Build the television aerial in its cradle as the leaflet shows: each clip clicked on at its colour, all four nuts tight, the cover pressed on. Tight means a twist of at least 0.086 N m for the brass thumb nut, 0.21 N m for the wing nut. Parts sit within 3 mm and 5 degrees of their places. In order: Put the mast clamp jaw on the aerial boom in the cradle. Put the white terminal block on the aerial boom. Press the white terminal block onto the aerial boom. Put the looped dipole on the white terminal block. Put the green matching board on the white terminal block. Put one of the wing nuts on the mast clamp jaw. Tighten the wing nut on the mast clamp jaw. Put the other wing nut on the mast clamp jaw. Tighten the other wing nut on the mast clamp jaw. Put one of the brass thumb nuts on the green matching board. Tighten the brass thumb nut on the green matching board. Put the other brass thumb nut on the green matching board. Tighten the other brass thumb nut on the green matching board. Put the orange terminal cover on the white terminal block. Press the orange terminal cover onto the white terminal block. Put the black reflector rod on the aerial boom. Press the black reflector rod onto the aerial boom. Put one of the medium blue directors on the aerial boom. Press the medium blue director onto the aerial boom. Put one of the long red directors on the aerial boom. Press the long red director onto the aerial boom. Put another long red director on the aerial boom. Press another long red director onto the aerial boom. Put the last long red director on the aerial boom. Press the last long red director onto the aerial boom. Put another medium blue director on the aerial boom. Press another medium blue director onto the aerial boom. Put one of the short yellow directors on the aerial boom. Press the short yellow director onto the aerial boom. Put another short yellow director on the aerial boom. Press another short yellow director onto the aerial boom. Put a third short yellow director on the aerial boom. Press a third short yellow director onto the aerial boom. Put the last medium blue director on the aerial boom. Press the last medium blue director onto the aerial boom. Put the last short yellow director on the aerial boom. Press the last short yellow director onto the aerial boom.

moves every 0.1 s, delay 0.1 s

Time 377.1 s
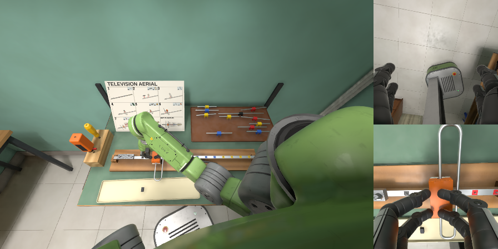C556 R462669322497600500600503501017t518482646i518515645m482514645r482483646e525621277 L383659170500600500484500599126t518574647i518426647m482426647r482574647e442624212 E475555

Ri500508502m500508503r500496501
Ri500507502m500507502
Ri500507502m500507502
hold
Ri500506502m500506502
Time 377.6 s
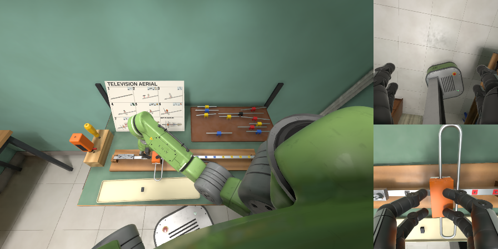C555 R462669322497600500600503502024t518479647i518520646m482520646r482479647e525621277 L383659170500600500484500599126t518574647i518426647m482426647r482574647e442624212 E475555

hold
R503499500
R504495500500500499500
R506494500500500498500m500503501
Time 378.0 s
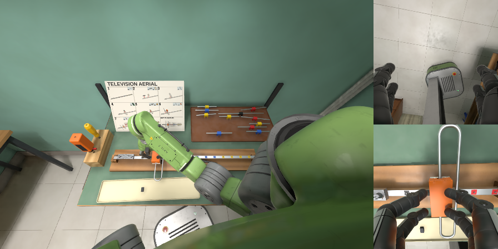C556 R462668322498600500600502502029t518479647i518524648m482524648r482479647e525621277 L383659170500600500484500599126t518574647i518426647m482426647r482574647e442624212 E475555

R508493499500500498500i500498499m500497499
R507496499500499498500i500496499m500496499
hold
hold
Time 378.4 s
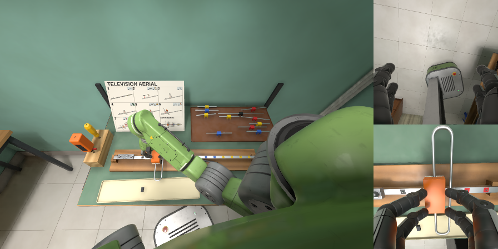C556 R464666322501600500600499502027t518479647i518522647m482522647r482479647e525619277 L383659170500600500484500599126t518574647i518426647m482426647r482574647e441624212 E475555

hold
Rt500505500i500494500m500494500r500506500
hold
R500500499t500505500i500494500m500494500
R500501499500501501500t500504499i500494498m500494498r500506498
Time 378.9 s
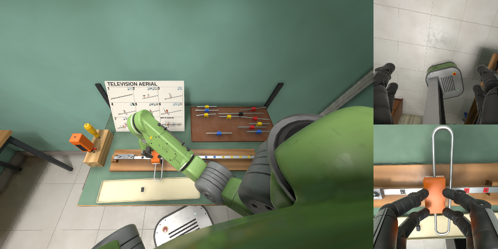C556 R464666322501600500600499502017t518484647i518517647m482517647r482484647e525619277 L383659170500600500484500599126t518574647i518426647m482426647r482574647e442624212 E475555

Rt500501500i500499500m500498500r500501500
hold
R501500500
hold
R500502500
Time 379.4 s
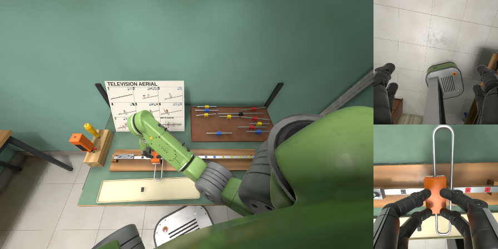C556 R464667321500600500600500501013t518485646i518515647m482514647r482486647e525620277 L383659170500600500484500599126t518574647i518426647m482426647r482574647e441624212 E475555

R501503500
R501505500
R501506500
R501506500
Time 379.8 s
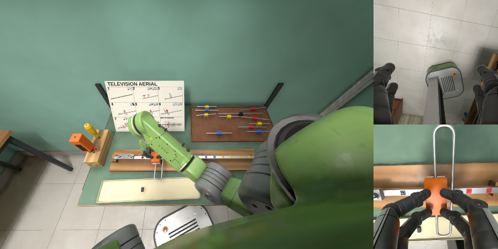C556 R464669321500600500600500501013t518485646i518515647m482514647r482486647e525621277 L383659170500600500484500599126t518574647i518426647m482426647r482574647e441624212 E475555

R502506499
R502509499
R502511500
R502513500
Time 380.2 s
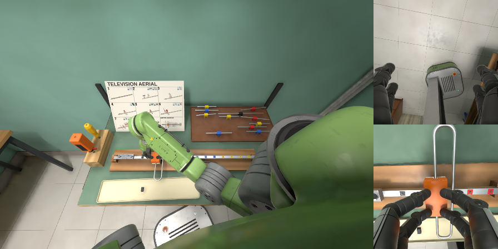C555 R463669322500600501600500501013t518485646i518515646m482514646r482485646e524621277 L383659170500600500484500599126t518574647i518426647m482426647r482574647e441624212 E475555

R502515500
R501500501
hold
Rm500501500
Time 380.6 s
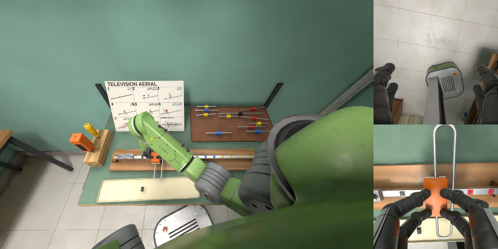C555 R463669322500600500600500501014t518485646i518515647m482514647r482485647e524621277 L383659170500600500484500599126t518574647i518426647m482426647r482574647e441624212 E475555

R501501500
Ri500499500
hold
R504499500500502500500t500501500i500498500m500499500r500502500
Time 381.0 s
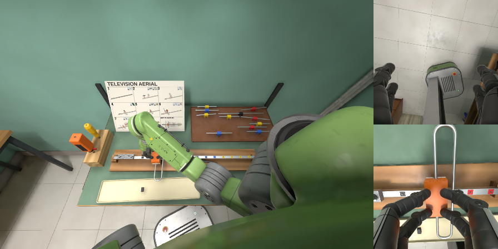C555 R464669322500600500600500501013t518485646i518515647m482515647r482485647e525621277 L383659170500600500484500599126t518574647i518426647m482426647r482574647e441624212 E475555

R509494503500507500500t500505498i500492497m500492497r500508497
R517491509500515500500t500510496i500486494m500486494r500515494
R527493515500525500500t500512496i500483493m500483493r500517493
R535497519500533500500t500497502i500505502m500504502r500495502
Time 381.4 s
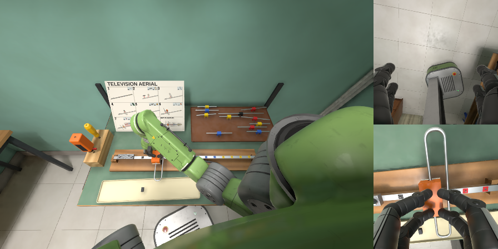C556 R467667323500600500600500490002t518490645i518508644m482508644r482492644e527620276 L383659170500600500484500599126t518574647i518426647m482426647r482574647e442624212 E475555

R539501521500537500500
R540503522500538500500m500506503
R540503522500538500500
R540503523500539499500
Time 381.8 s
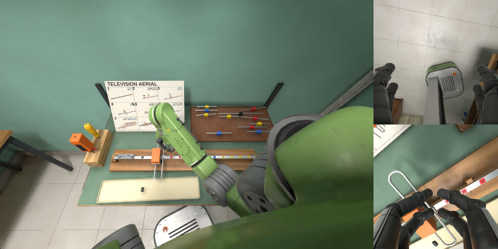C556 R482667332500600500582500442008t518488646i518511646m482511646r482489646e532623276 L383659170500600500484500599126t518574647i518426647m482426647r482574647e441624212 E475555

R541503522500539499500
R540503522500538499500
R540503522500538499500
R540503523500539499500
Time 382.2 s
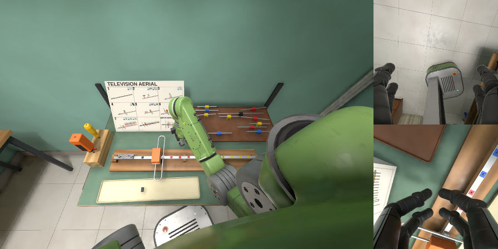C556 R501669343500600500531500405009t518487647i518512646m482512647r482488646e536626278 L383659170500600500484500599126t518574647i518426647m482426647r482574647e441624212 E475555

R540503523501539499500
R540503522501538499500
R540503522500538500500
R540502522500538500500
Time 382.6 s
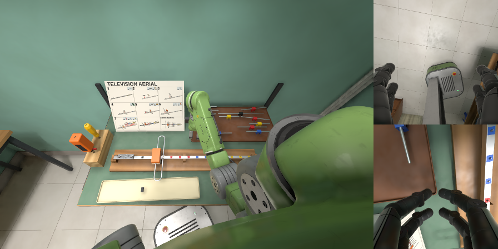C556 R517670353500600500475500403009t518487647i518512646m482512647r482488646e538628283 L383659170500600500484500599126t518574647i518426647m482426647r482574647e441624212 E475555

R541502522501538499500
R541503522501539499500
R540503522500539499500
R540502522500538499500
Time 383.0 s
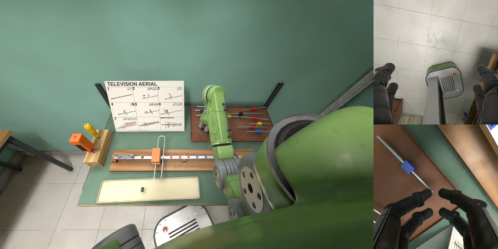C556 R534671363500600500426500432009t518487647i518512646m482513647r482488646e541630290 L383659170500600500484500599126t518574647i518426647m482426647r482574647e441624212 E475555

R540502522501538500500
R539503522501538500500
R540503522501538499500
R540502521500539499500
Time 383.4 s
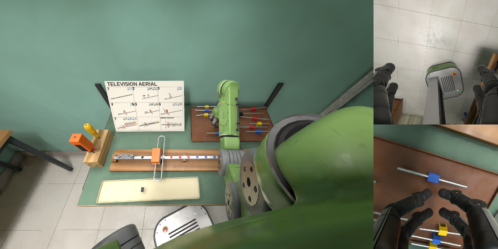C556 R550673372500600499402500482009t518487647i518512646m482513647r482488646e546630300 L383659170500600500484500599126t518574647i518426647m482426647r482574647e441624212 E475555

R540502521500539500500
R539502522501538500500
R539502522501538499500
R539502522501539499500
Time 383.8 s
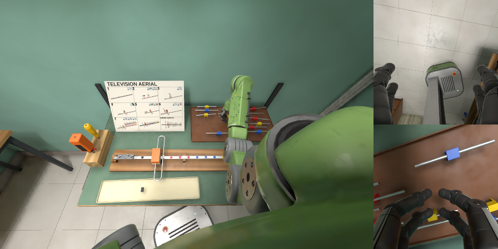C556 R565674381499600499405500532009t518487647i518512646m482513647r482488646e551628308 L383659170500600500484500599126t518574647i518426647m482426647r482574647e441624211 E475555

R539502521501539499500
R540502521501538499500
R540502521501539500500
R539502521502538500500
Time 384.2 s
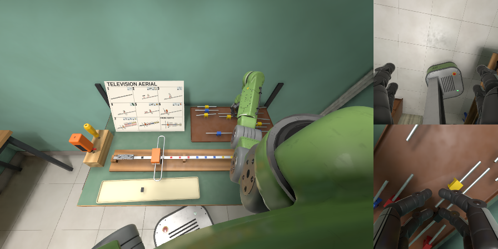C556 R584675392500600498443501582009t518487647i518512646m482513647r482488646e562620321 L383659170500600500484500599126t518574647i518426647m482426647r482574647e441624211 E475555

R537502521502536499500
R531503518501531499500
R522505513501523499500
R513506508501514499500
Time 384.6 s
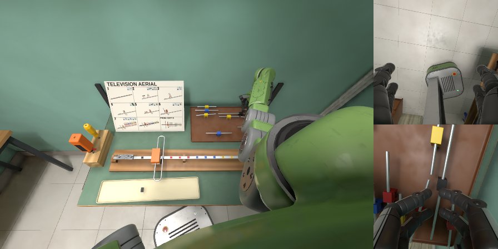C556 R598677400499600499489501599009t518487647i518512646m482513647r482488646e570607330 L383659170500600500484500599126t518574647i518426647m482426647r482574647e441624211 E475555

R505503503
R500500500501501500500
R499499499501500500500
R499499499
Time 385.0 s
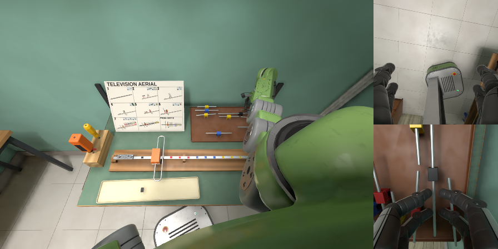C556 R600679401499600499497501600009t518487647i518512646m482513647r482488646e571604331 L383659170500600500484500599126t518574647i518426647m482426647r482574647e441624211 E475555

hold
R499502498e499512498
R500507497501500500500e498515496
R500512496e498511494
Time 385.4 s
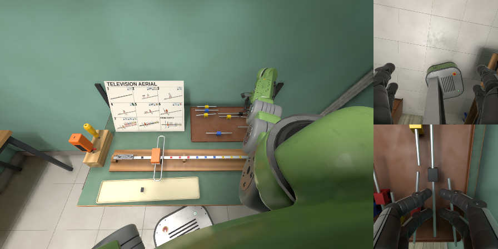C556 R600678401500600500497500600009t518487647i518512646m482513647r482488646e571607331 L383657170500600500484500599126t518574647i518426647m482426647r482574647e441623211 E475555

R500512497e499502497
R499512497e499500498
Re499499499
hold
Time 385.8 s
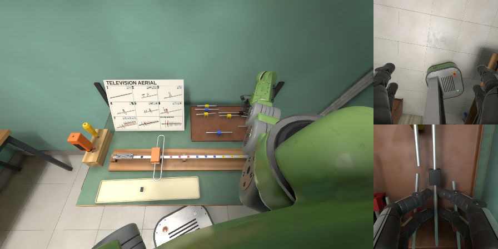C556 R600683400499600500497500600009t518487647i518512646m482513647r482488646e571607330 L383657170500600500484500599126t518574647i518426647m482426647r482574647e441622211 E475555

hold
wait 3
R499499498
hold
R499498499
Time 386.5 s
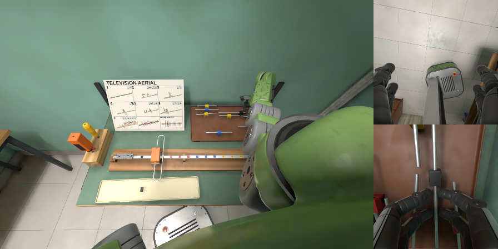C556 R600683400499600500497500600009t518487647i518512646m482513647r482488646e571607330 L383657170500600500484500599126t518574647i518426647m482426647r482574647e441622211 E475555

hold
hold
Rt500502500i500499500m500498500r500501500
Rt500505500i500496500m500495500r500504500
R500500498t500505500
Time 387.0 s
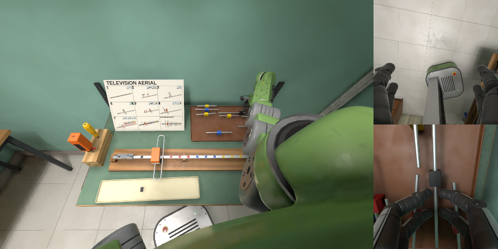C556 R600683400500600500497500600008t518488647i518512646m482512647r482488646e571607330 L383657170500600500484500599126t518574647i518426647m482426647r482574647e441622211 E475555

Rt500505500i500496500m500495500r500504500
Rt500501499i500499499m500498499r500501499
Rt500505497i500492497m500492496r500507497
Rt500509495i500486494m500486493r500513494
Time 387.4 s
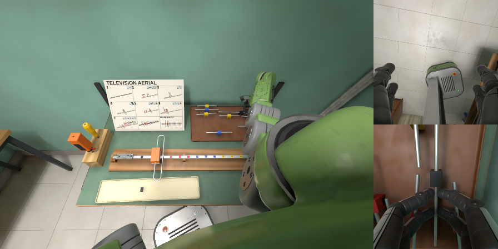C556 R600683400499600500497500600003t518491647i518510647m482509647r482490647e571607330 L383657170500600500484500599126t518574647i518426647m482426647r482574647e441622211 E475555

Rt500511495i500483492m500484492r500516492
hold
Ri500485493r500515493
hold
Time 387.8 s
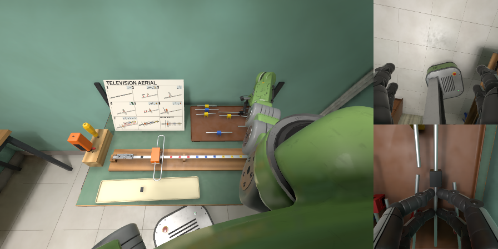C556 R600683400499600500497500600000t518492646i518509646m482508646r482492645e571607330 L383657170500600500484500599126t518574647i518426647m482426647r482574647e441622211 E475555

hold
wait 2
R499488499
R497476498
R487465494501497499500
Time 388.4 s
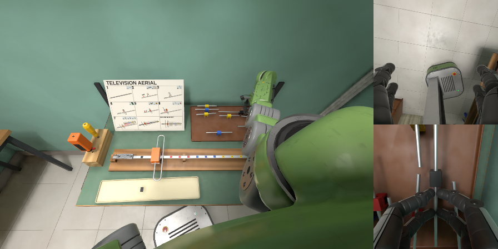C556 R600678400500600500497500600000t518492646i518509646m482508646r482492645e570609329 L383657170500600500484500599126t518574647i518426647m482426647r482574647e441622211 E475555

R475461488500493500500
R461468481500488500500
R449480477499485500500
R443491474499484500500
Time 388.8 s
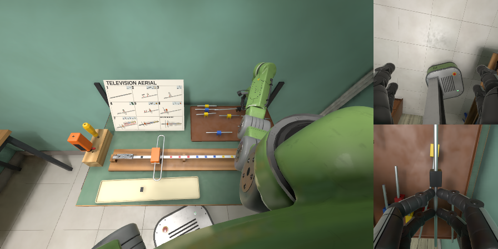C556 R585666394500600502482498598000t518492646i518509646m482508646r482492645e561620321 L383657170500600500484500599126t518574647i518426647m482426647r482574647e441622211 E475555

R443494475499484501500
R442496475498483501500
R443497475498483500500
R443497474499483500500
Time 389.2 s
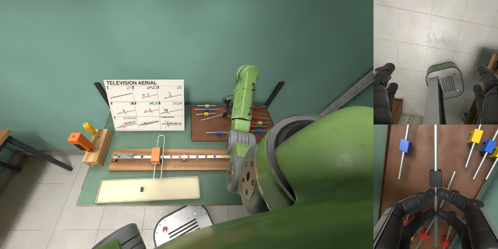C556 R561664383500600502459499591000t518492646i518509646m482508646r482492645e550627310 L383657170500600500484500599126t518574647i518426647m482426647r482574647e441622211 E475555

R443497474499483501500
R442496475499483501500
R442496475499483501500
R443496475499483501500
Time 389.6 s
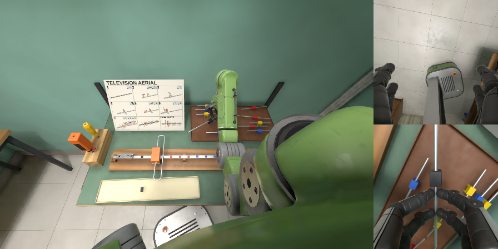C556 R537662373500600502439498579000t518492646i518509646m482508646r482492645e541629300 L383657170500600500484500599126t518574647i518426647m482426647r482574647e441622212 E475555

R443497474498483501500
R443497474499483500500
R443496475499483500500
R443496475499483501500
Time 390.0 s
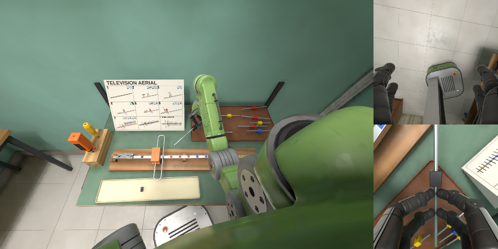C556 R516661363500600501423499564000t518492646i518509646m482508646r482492645e536627294 L383657170500600500484500599126t518574647i518426647m482426647r482574647e441622212 E475555

R444496475499483501500
R444497475499483501500
R443496475500483501500
R444496475500484501500
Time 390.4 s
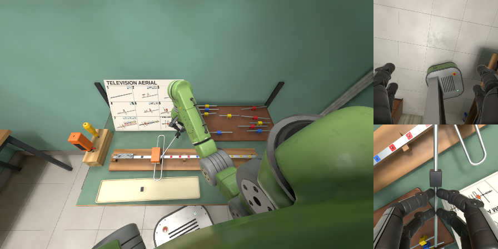C556 R490659352500600501409500541000t518492646i518509646m482508646r482492645e527625290 L383657170500600500484500599126t518574647i518426647m482426647r482574647e441622212 E475555

R444496475499484501500
R444496475499483501500
R444496475500483501500
R444497475500483501500
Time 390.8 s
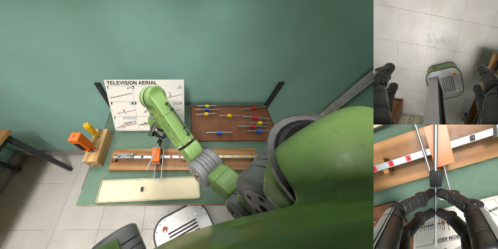C556 R466658341500600500402500517000t518492646i518509646m482508646r482492645e516623290 L383657170500600500484500599126t518574647i518426647m482426647r482574647e441622212 E475555

R446501476500484501500
R454513479500486501500
R465526483500489501500
R481529490500494502500
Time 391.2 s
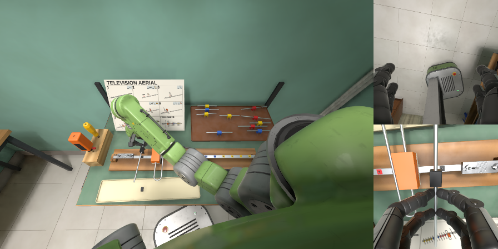C556 R448662333501600500400501499000t518492646i518509646m482508646r482492645e507624290 L383657170500600500484500599126t518574647i518426647m482426647r482574647e442622212 E475555

R494524497500498502500
R501513500
R502504500
hold
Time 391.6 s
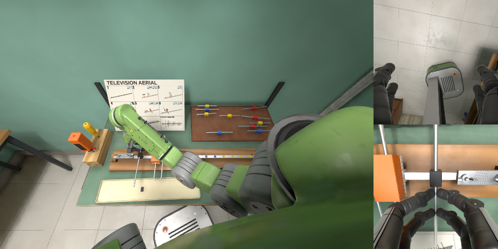C556 R444670331499600500400499495000t518492646i518509646m482508646r482492645e505629289 L383657170500600500484500599126t518574647i518426647m482426647r482574647e442622212 E475555

hold
hold
hold
R502499501
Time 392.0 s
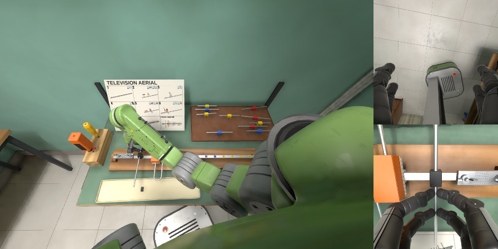C556 R444670331499600500400499496000t518492646i518509646m482508646r482492645e506629289 L383657170500600500484500599126t518574647i518426647m482426647r482574647e442622212 E475555

R503500501i500484492r500514494
hold
hold
hold
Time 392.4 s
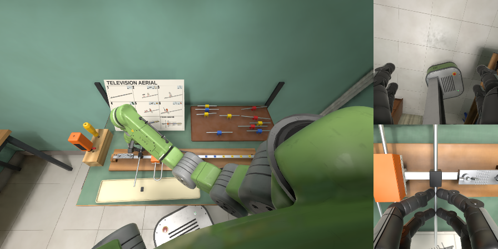C556 R444670331499600500400499496000t518492646i518508646m482508646r482492646e506629289 L383657170500600500484500599126t518574647i518426647m482426647r482574647e442622212 E475555

R501500500
R502501501
R503503501
R503504500
R502504500
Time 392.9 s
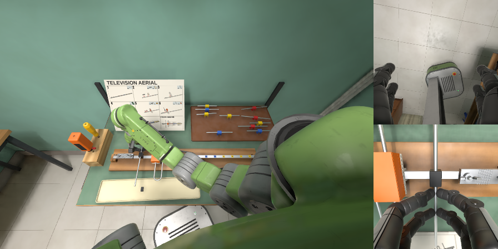C556 R445672332499600500400499496000t518492646i518508646m482508646r482492646e506630289 L383657170500600500484500599126t518574647i518426647m482426647r482574647e442622212 E475555

R501503500
R501502500
R501502499
R501502499
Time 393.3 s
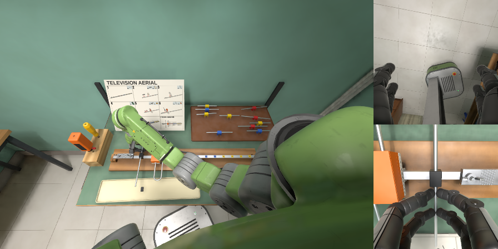C556 R445673332499600500400499496000t518492646i518508646m482508646r482492646e506630289 L383657170500600500484500599126t518574647i518426647m482426647r482574647e442622212 E475555

R501503499
R502504500500500500500
R502504500
R501503499
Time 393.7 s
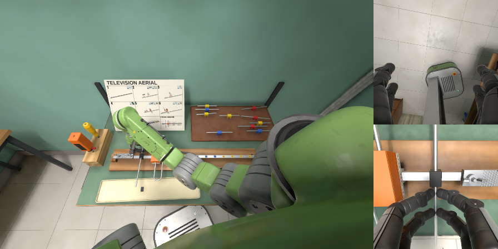C556 R445675332499600500400499496000t518492646i518508646m482508646r482492646e507631289 L383657170500600500484500599126t518574647i518426647m482426647r482574647e442622212 E475555

R501501499
hold
hold
Rt500505498i500492497m500492497r500507497
Rt500499500i500499500m500499500r500501500
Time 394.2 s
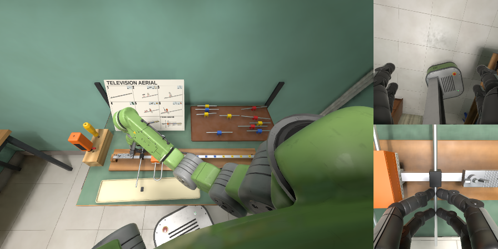C556 R445675332499600500400499496001t518492646i518508646m482508646r482491646e507631289 L383657170500600500484500599126t518574647i518426647m482426647r482574647e442622212 E475555

Ri500501500m500501500r500499500
Rt500499500i500502500m500502500r500499500
Rt500498499i500502499m500502499r500498499
Rt500497500i500503500m500503500r500498500
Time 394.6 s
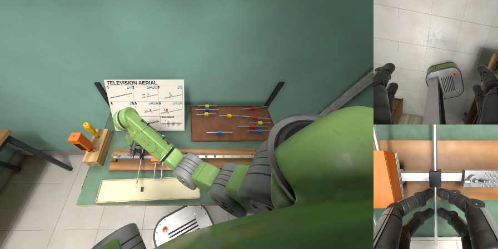C556 R445675332499600500400499496005t518490646i518511646m482510646r482489646e507631289 L383657170500600500484500599126t518574647i518426647m482426647r482574647e442622212 E475555

Rt500495500i500504500m500505500r500495500
Rr500496501
hold
Rm500502500
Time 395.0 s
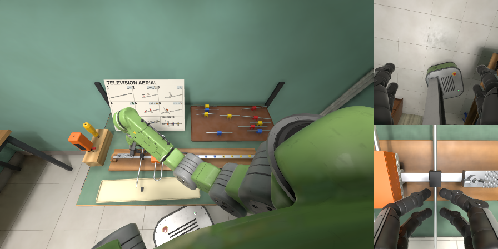C556 R445675332499600500400499496013t518485646i518514646m482514646r482485646e507631289 L383657170500600500484500599126t518574647i518426647m482426647r482574647e442622212 E475555

R501498500i500501501
R501494500
R501491500
R502490499
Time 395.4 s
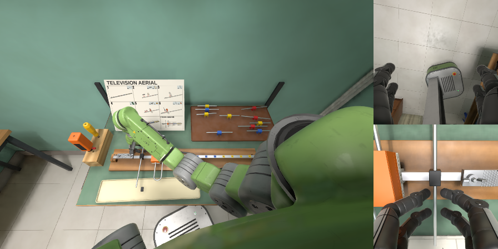C556 R445673332499600500400499496015t518485646i518515647m482515646r482485647e506630289 L383657170500600500484500599126t518574647i518426647m482426647r482574647e442622212 E475555

R502493499
R501496500
hold
hold
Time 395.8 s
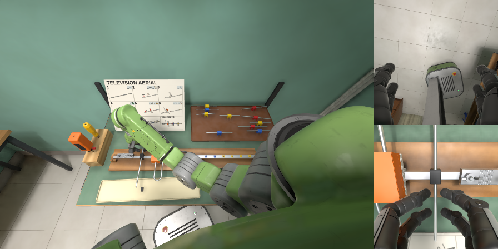C556 R445672332499600500400499496015t518485646i518515647m482516646r482485647e506630289 L383657170500600500484500599126t518574647i518426647m482426647r482574647e442622212 E475555

hold
R501499498501500500500t500504500i500494500m500495500r500505500
R502498496503501500500
R502498494505501500500t500504500i500494500r500505500
R501498493506500500500t500504500i500494500m500495500r500505500
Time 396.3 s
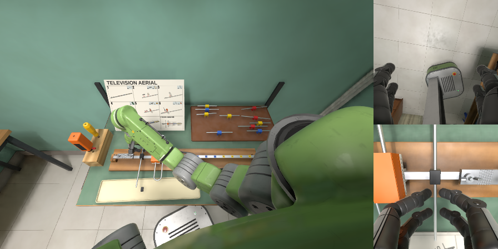C556 R445671331499600503400500496007t518488646i518511647m482512647r482489647e507631287 L383657170500600500484500599126t518574647i518426647m482426647r482574647e442622212 E475555

R501498493506500500500t500504500i500494500m500495500r500505500
R501498494506501500500t500504500m500495500r500505500
R501498494505501500500t500504500m500495500r500504500
R501498495505501500500t500502499i500495498m500496499r500504498
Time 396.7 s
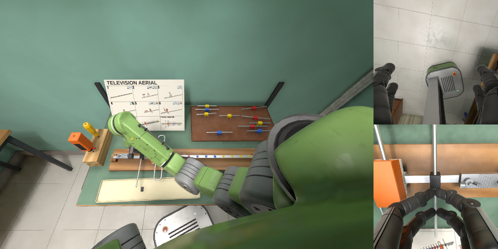C556 R445671329500599511400500497000t518492647i518506647m482507647r482493647e508632284 L383657170500600500484500599126t518574647i518426647m482426647r482574647e442622212 E475555

R501498495506500500500t500508496i500487493m500488494r500512494
R502499494506500500500t500504498i500492497m500494497r500507497
R502498493505501501500
R502498493505501500500
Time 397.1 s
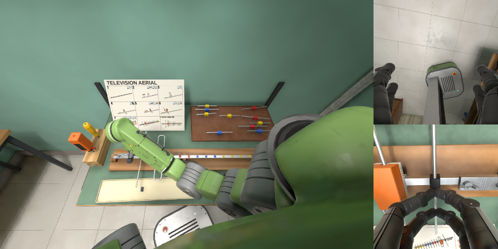C556 R445670327499598519400500498000t518493646i518505647m482506647r482494647e510634280 L383657170500600500484500599126t518574647i518426647m482426647r482574647e442622212 E475555

R501499495504500500500i500494497
R501502498502500500500
R501505500t500503499m500495498
R501505500r500506498
